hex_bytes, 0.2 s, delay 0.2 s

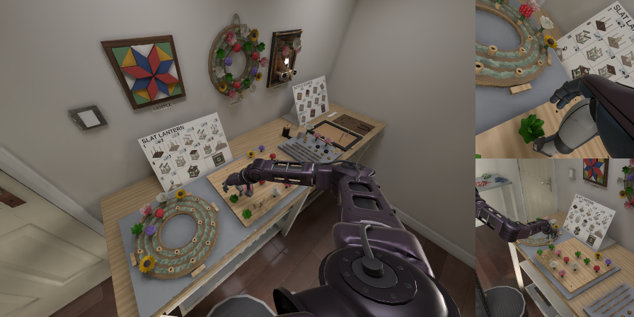R -19 594 403, 0 100 0, -92 0 40, 52, tips 13 7 105, 20 72 106, 5 72 105, -8 34 56, -18 33 50. Base. Head -26 44. Camera 709, 0 70 72, 100 0 0

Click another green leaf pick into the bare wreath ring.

8008038088008008005A8800800800800800800800800800800800800800800800800800800800800
